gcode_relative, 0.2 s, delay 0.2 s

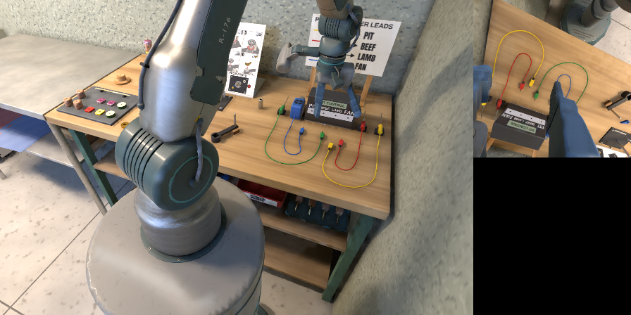R 474 -241 187, 0 0 -100, 0 100 0, 90. Base. Camera -242 -203 643, 70 22 -68, 27 -96 -2

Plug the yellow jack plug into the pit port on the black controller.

G91 G1 X-0.2 Y0.7 Z0.3
M100 (base) 1.6 -3.6 0.5
